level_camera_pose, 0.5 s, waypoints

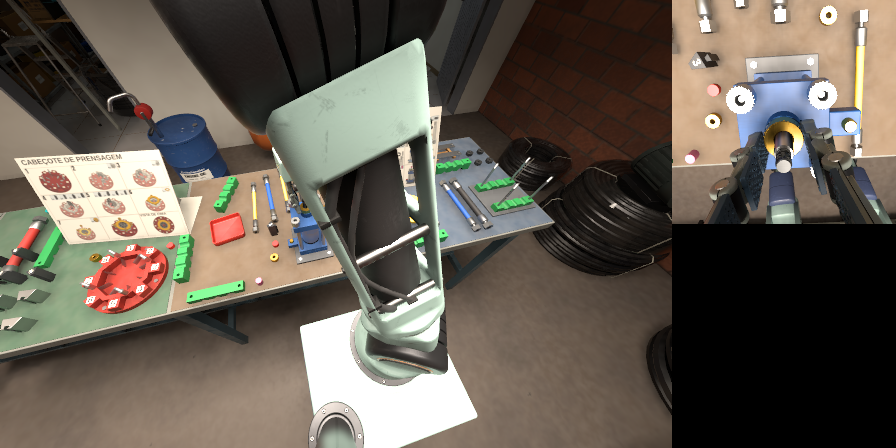R -87 485 414, 0 100 0, 90 0 44, 35. Base. Camera 705, 0 82 58, 100 0 0
R478621354500600500590500544035 B500500500

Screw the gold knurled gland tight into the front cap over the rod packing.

R478621354500600500591500542050
